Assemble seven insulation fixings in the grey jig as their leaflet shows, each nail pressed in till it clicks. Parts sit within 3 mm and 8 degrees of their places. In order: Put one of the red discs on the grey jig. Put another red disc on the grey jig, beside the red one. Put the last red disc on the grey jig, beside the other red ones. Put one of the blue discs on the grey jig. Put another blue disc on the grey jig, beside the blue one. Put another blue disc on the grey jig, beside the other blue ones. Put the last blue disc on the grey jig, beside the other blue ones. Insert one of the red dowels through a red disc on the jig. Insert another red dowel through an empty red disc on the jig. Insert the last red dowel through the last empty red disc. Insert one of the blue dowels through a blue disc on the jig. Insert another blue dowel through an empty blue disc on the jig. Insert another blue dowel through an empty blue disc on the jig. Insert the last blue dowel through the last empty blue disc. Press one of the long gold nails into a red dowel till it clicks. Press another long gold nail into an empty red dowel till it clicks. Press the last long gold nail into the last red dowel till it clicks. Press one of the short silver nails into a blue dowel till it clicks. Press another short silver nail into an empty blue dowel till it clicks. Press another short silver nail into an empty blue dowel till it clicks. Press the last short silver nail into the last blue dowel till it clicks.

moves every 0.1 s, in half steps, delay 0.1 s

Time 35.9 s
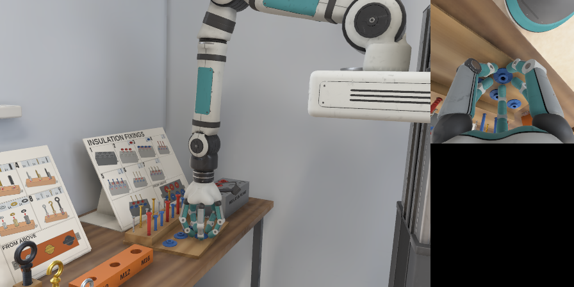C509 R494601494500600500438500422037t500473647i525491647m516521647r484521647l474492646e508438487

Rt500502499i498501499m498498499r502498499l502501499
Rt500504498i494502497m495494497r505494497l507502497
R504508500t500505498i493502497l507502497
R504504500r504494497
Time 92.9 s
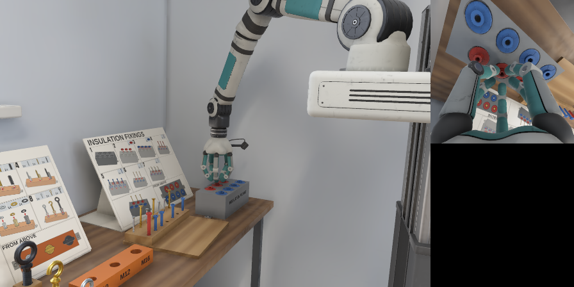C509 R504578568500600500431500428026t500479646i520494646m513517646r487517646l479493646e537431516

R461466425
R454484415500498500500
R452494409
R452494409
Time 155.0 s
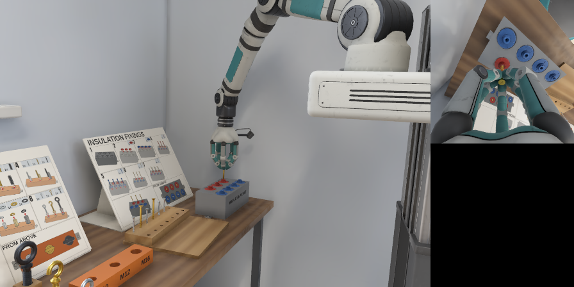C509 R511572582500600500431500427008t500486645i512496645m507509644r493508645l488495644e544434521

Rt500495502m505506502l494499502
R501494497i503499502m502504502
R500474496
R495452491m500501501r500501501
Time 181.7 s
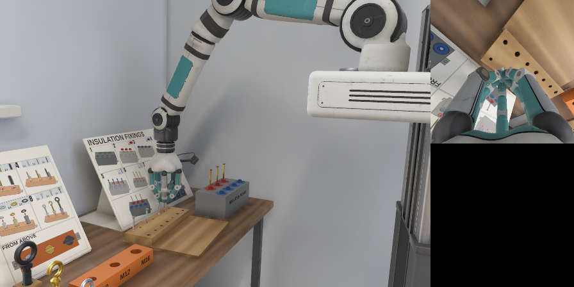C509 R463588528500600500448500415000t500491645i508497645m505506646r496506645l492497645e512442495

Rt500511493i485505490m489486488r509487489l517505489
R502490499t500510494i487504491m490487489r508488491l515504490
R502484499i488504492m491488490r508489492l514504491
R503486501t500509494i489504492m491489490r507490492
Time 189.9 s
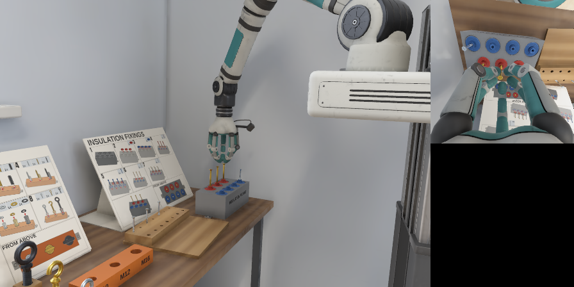C509 R507562564500600501404500472020t500482646i517494647m510514647r490515646l483495647e541419511

R423498429501496502500
R423498429501494502500
R423496429498494501500
R423498429498496501500
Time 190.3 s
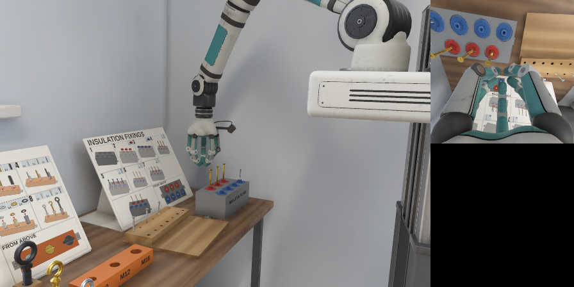C509 R487562547500600501405500467020t500482646i517494647m510514647r490515646l483495647e529418501

R423498429500496500500
R423498429500494500500
R423498429
R427504432499496503500
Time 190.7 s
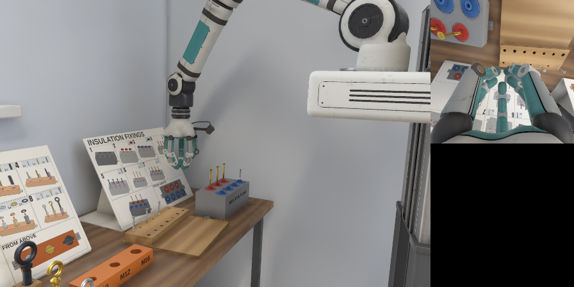C509 R470562531501600500407501464020t500482646i517494647m510514647r490515646l483495647e520420492

R441524446499496503500
R460544462
R479548480
R496538495
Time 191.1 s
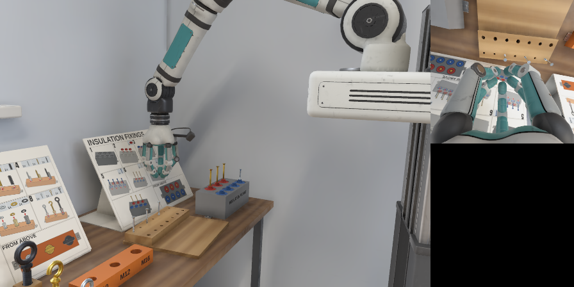C509 R458569520500600500407500462020t500482646i517494647m510514647r490515646l483495647e513428488

R503520501
hold
hold
hold
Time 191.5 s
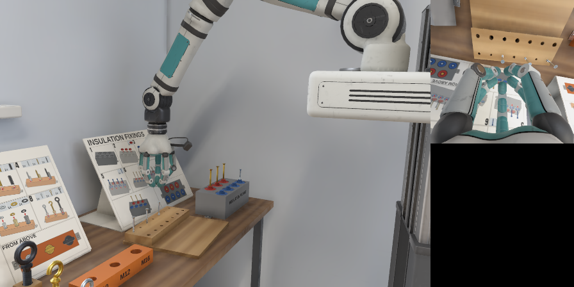C509 R457573520500600500407500462020t500482646i517494647m510514647r490515646l483495647e513430488

hold
hold
R503498503
hold
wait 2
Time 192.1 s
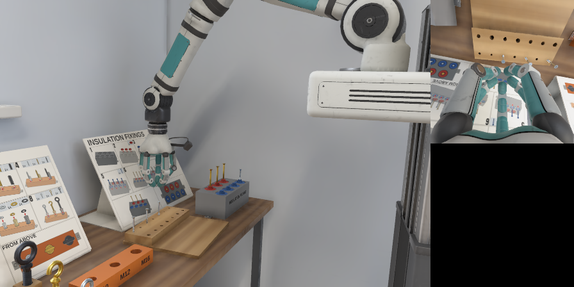C509 R458573521500600500407500462020t500482646i517494647m510514647r490515646l483495647e513430489

R507524497
R513550495
R512560498
R508554499
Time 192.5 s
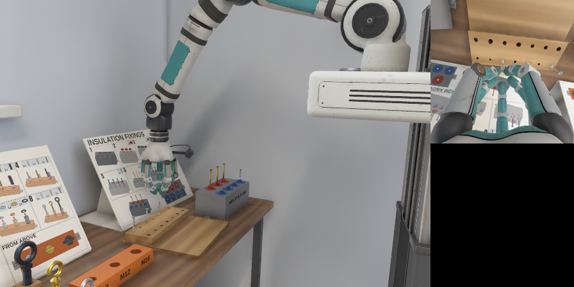C509 R459582520500600500407500462020t500482646i517494647m510514647r490515646l483495647e511436490

R506540498
R504524499
hold
hold
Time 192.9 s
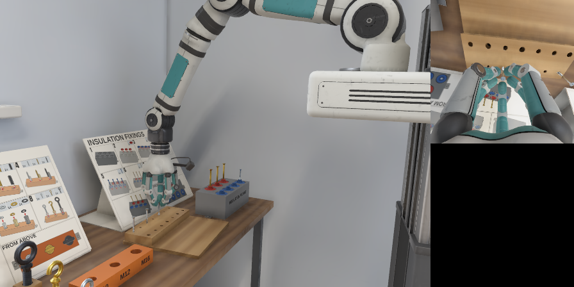C509 R460588520500600500407500462020t500482646i517494647m510514647r490515646l483495647e510441491

hold
Rt500501500i498501500m499498500r501499500l502500500
Rt500505500i495502500m497496500r502496500l505501500
hold
Rt500505500i495502500m497496500r503496500l505502500
Rt500505500i495501500m497496500r503496500l504502500
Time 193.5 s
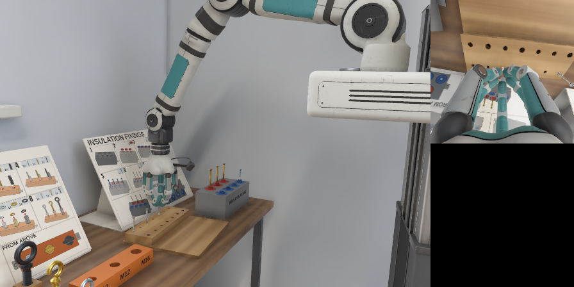C509 R460588520500600500407500462012t500486646i514496647m508511647r491512646l487495647e510441491

Rt500502499i496501498m498496498r502497498l504501498
Rt500508496i488504493m493490493r507491494l511504493
Rt500501499i497501499m498497499r501498499l503501499
Rt500507497i491503495m494493495r505493496l509503495
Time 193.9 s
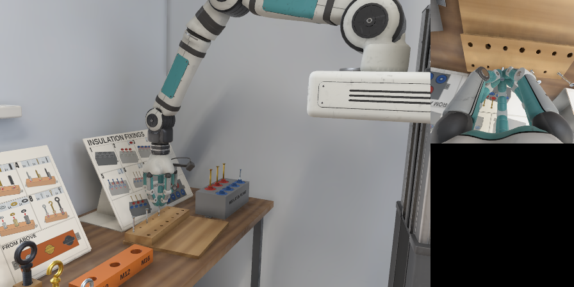C509 R460588520500600500407500462005t500489646i510497646m506508646r494509645l490497646e510441491

Rt500511494i485505491m490487491r510487491l517504490
Rt500515491i479507485m487482485r513483486l522506485
R502492499t500512493i484506489m490485488r510486489l518505488
R503486501t500510494i486505491m491487490r508489491l515505490
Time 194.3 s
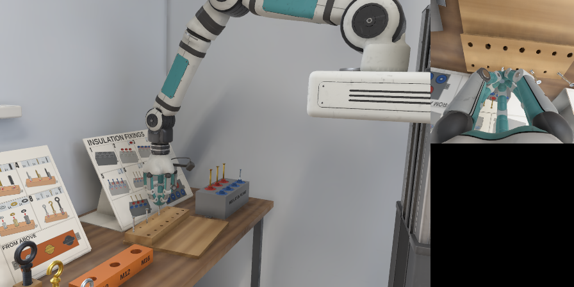C509 R460588520500600500407500462000t500492645i507497645m504506645r495506644l492498645e510441491

R503488501t500508495i488505492m492489491r507490492l513505491
Ri490505493m493490492r506491493l512504492
R500496500t500507496i491504494m493491493r505492494l511504493
Rt500506496i492504495m494491493r505492495l510503494
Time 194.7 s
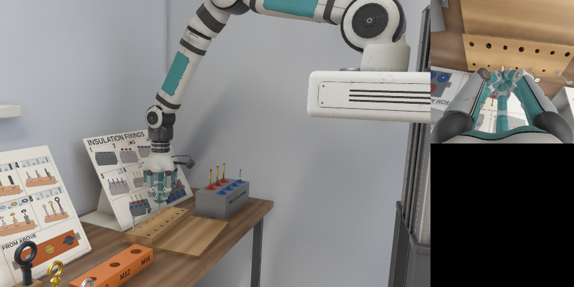C509 R460586520500600500407500462000t500492645i507497645m504506645r495506644l492498645e510439491

hold
Ri493504496m494492494r504493495
R503492501t500506497l509503494
R503482501
R502466499
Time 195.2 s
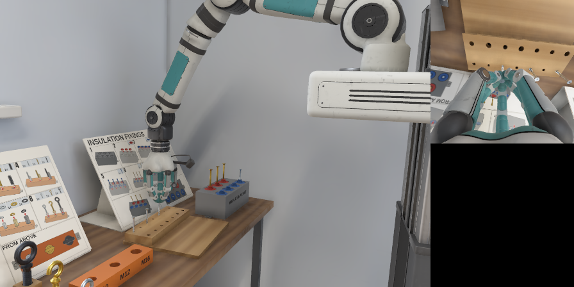C509 R460585520500600500407500462000t500492645i507497645m505506645r495506645l492498645e510438490

R502450499
R507434502i494504497m495492495r504494496l509503495
R519418504t500505497i495503497m495493495r503494496l508503495
R543428511i496503497r503495497l507502496
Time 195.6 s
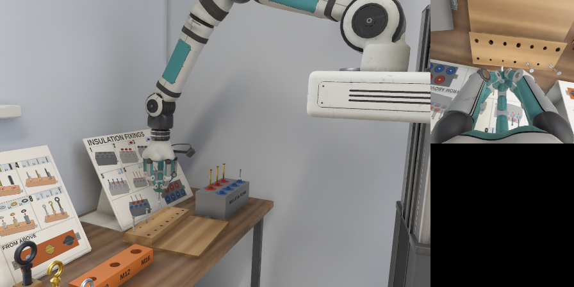C509 R460575520499600500407500462000t500492645i507497646m505506645r495506645l492498645e513430489

R576462520499502498500t500504497i496502497m496494496
R600488526499504498500r502496497l506502496
R607498528500506500500i497502498m496495496
R607498528500506500500t500506497i495502497m495493495r503494496l508503495
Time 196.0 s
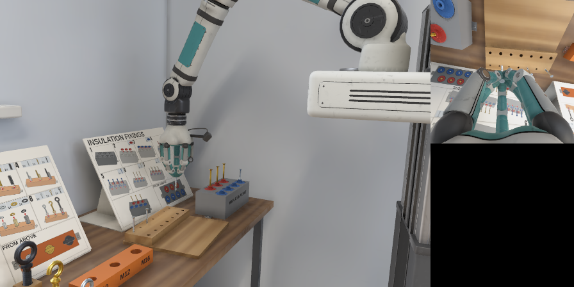C509 R478566525500600500407500464000t500491645i508498646m505506645r495506645l492498645e524416493

R606498530499506498500t500507496i492503495m494491493r505492495l511504493
R598498544499506498500t500508495i491503494m493490492r506491493l512504492
R588500561500506500500i491503495r506491494
R574500576502506499500i492503495r505492494l511504493
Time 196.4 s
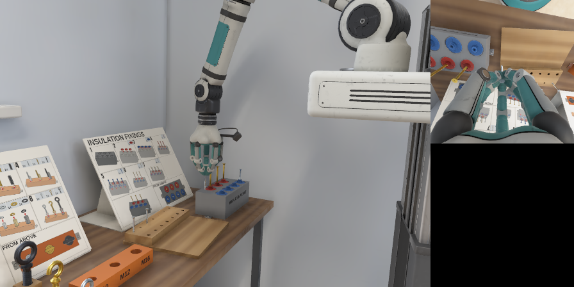C509 R499566533500600499405499469000t500492645i508498645m504506645r495506644l492498645e534413500

R561500588502506499500
R553498593500506500500t500508495i491503495m493490492r505491494l512504492
R551498594499506498500
R546498585501504497500
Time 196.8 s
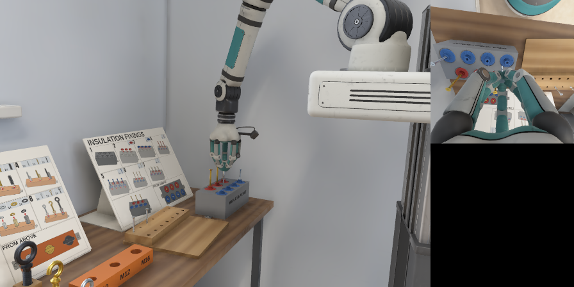C509 R513566553499600499404499473000t500492645i508498645m504506645r495506644l492498645e543416510

R537498574502502499500
R530502555
R520506535
R511508517
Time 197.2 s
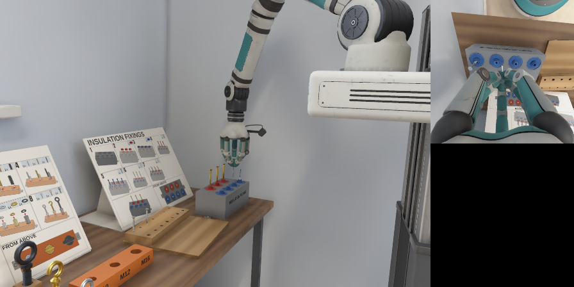C509 R520566568500600499403500475000t500492645i507498645m504506645r495506644l492498645e548421516

R505502507
hold
hold
hold
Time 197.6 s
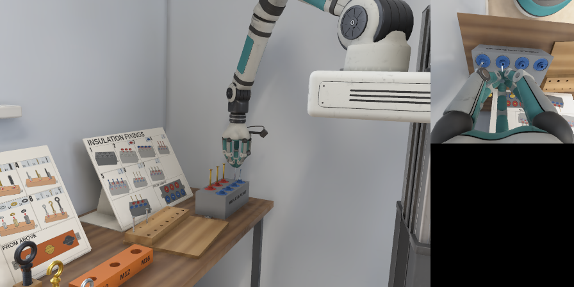C509 R521567569500600500403500475000t500492645i507498645m504506645r495506644l492498645e548422517

hold
Ri492503496
hold
R500498496
hold
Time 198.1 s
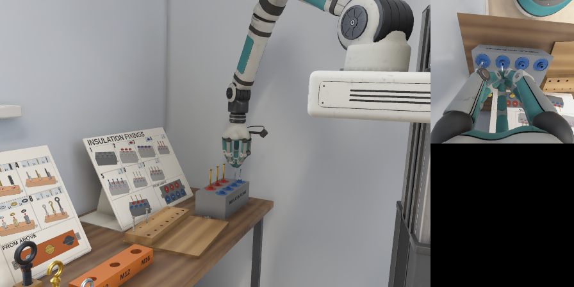C509 R521567569500600500403500475000t500492645i507498646m504506645r495506644l492498645e548422517

Ri493502495m494490493r505492495l512504493
hold
hold
R499502496
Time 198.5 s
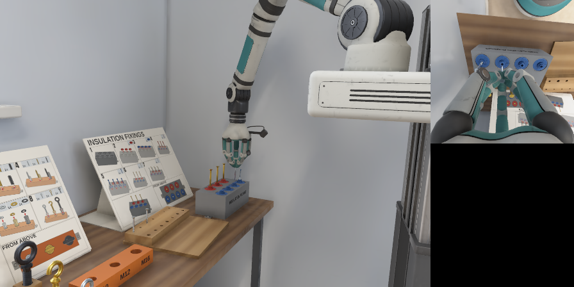C509 R521567569500600500403500475000t500492645i508497646m505506645r495506645l492498645e548421517

R498508494
R499512496i494502496m493491493r504493495l511504493
R501514497
R502514499
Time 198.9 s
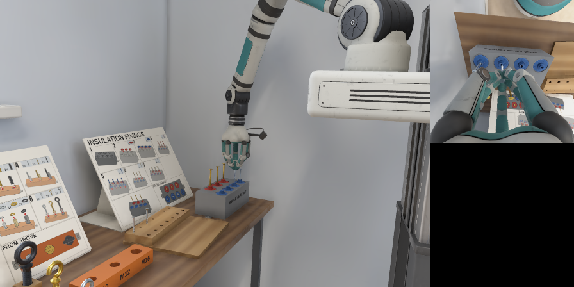C509 R520570569500600500403500475000t500492645i508497645m505506645r495506645l492498645e547423517

R502512499t500509494i491503495m492489491r505491493l513504491
R501514497t500514491i485505491m489485487r509486489l519506486
R501516497i484505490m488484486r509486488
R501520497r509486489l519506486
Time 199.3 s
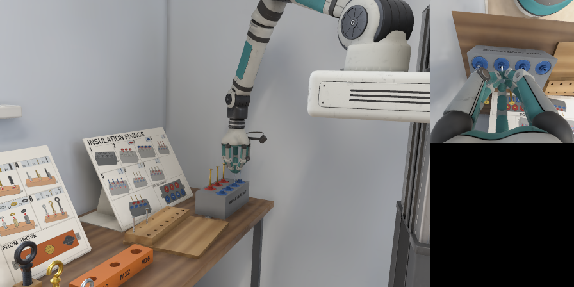C509 R520573569500600500403500475000t500492645i507498645m505505645r495505644l493498645e547426518

R502522499
R504522499
R503526497
hold
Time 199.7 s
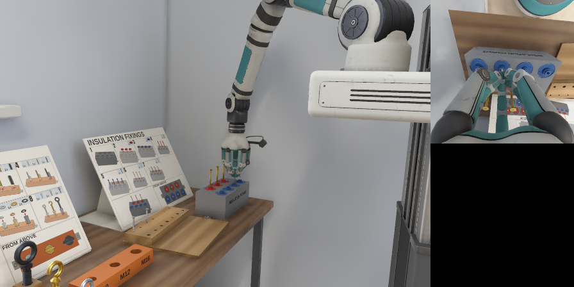C509 R520577569500600500403500475000t500492645i507498645m504505645r496505644l493498645e546429520

Rt500512492i481506486r511486488
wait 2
R503506497
R503502497t500509494i485505490m491488490r508489491l514504490
R503502497t500503498i495502497m497496497r503496497l505501497
Rt500499500i501500500m501500500r500501500l500499500
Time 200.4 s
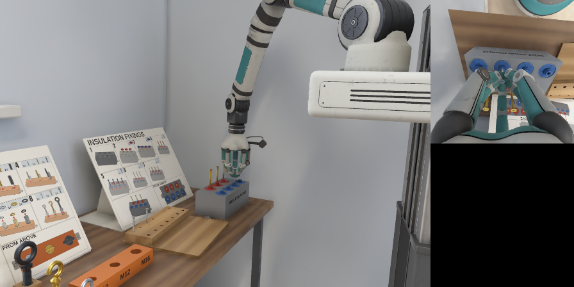C509 R520577569500600500403500475000t500492645i507498645m504505645r496505644l493498645e546428520

Rm501500500
R501502497t500499500i501500500m500501500r500501500l499500500
Rm500501500r499500500
Rt500497499i503499499m501502499r499502499l497500499
Rt500492500i510497500m504507500r496507500l491498500
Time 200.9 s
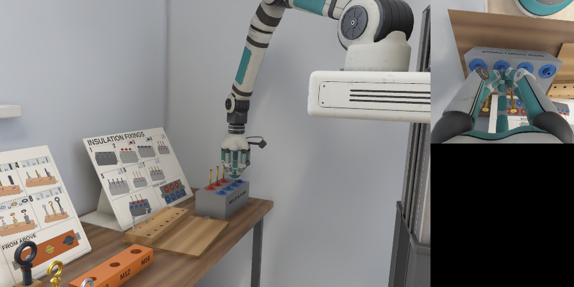C509 R520577569500600500403500475003t500490645i509497646m506507645r494507644l491497645e546429520

Rt500490501i511496501m504508501r495509502l488496501
Rt500493502r496507503l491497502
R501494497t500499501i503499501m501503501r499502502l497499501
R501472497t500501501i499500501m500501501r500500501l501500501
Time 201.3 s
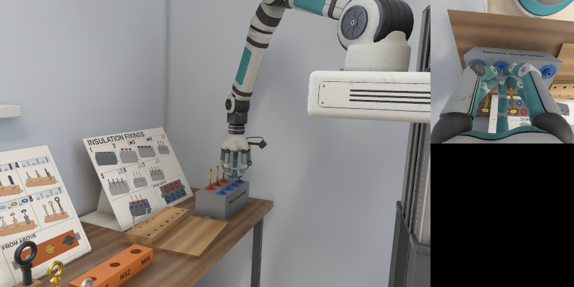C509 R520577569500600500403500475020t500481646i519494646m509514646r490515646l481494646e546428520

R499448496m500500501
R487432483
R470432467m501500500r499500500
R445456446l501500500
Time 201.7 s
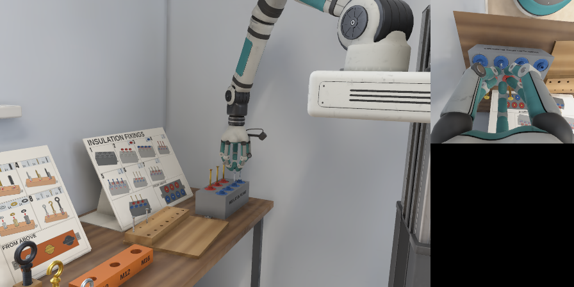C509 R518566567500600500403500475019t500482647i518494647m509515647r490515647l482495647e546418514

R430484430
R424498424
R422498425
R424496424
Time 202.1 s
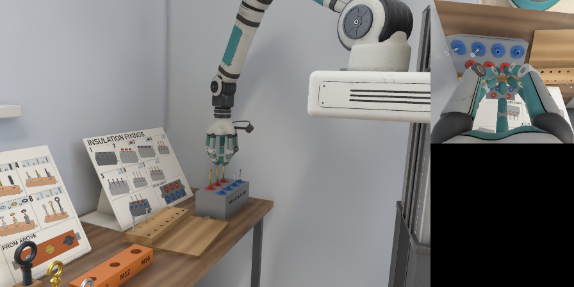C509 R503562552500600500403500475020t500482647i518494647m510515646r490515646l483495647e537415505

R426498424498498501500
R425500426
R423500427
R424498424501498502500
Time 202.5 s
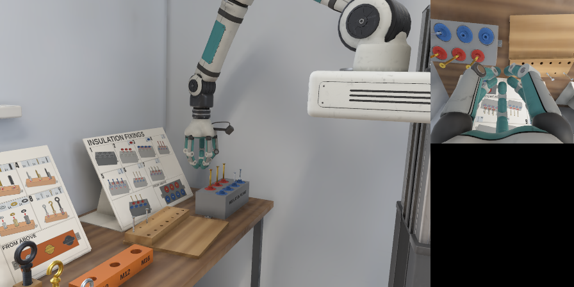C509 R485562536501600500403500474020t500482647i518494647m510515646r490515647l483495647e527416496

R424496424
R425496426
R425498426
R425500426498498501500
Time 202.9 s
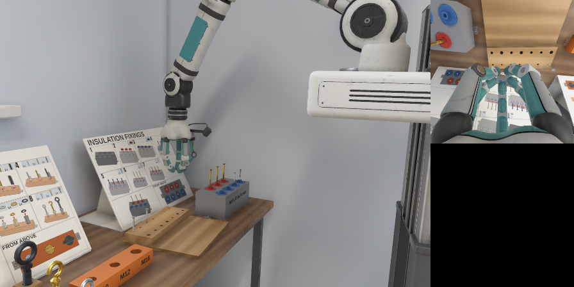C509 R470562521500600501404500473020t500482647i518494647m510515646r490515647l483495647e521417488

R426504430
R439522442
R458542458
R479548480
